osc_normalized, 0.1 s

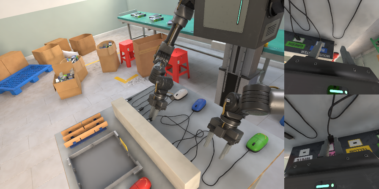R 543 -83 840, 48 0 -88, 0 100 0, 17. L 502 286 899, 48 0 -88, 0 100 0, 60. Camera 894 507 1502, -38 -72 -59, -82 55 -14

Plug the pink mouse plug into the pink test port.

[0.036, -0.035, -0.001, 0.000, 0.000, 0.000, 0.99, 0.000, 0.000, 0.000, 0.000, 0.000, 0.000, -0.09]
